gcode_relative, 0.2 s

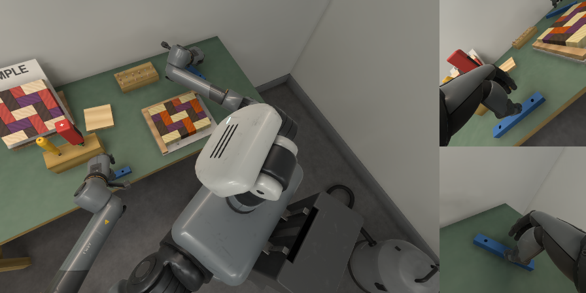R 578 -502 65, 23 -15 -96, -16 -98 12, 33, tips 17 22 123, 26 72 124, 6 71 125, -13 40 67. L 476 101 80, 12 -9 -99, -82 55 -15, 33, tips 17 -22 123, 26 -71 125, 6 -71 124, -13 -40 67. Base. Camera 73 124 905, 16 -38 -91, -81 -58 10

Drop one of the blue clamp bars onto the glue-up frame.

T2 G91 G1 X8.1 Y23.3 Z-10.0 A0.4 B0.9 C5.5 S33.4
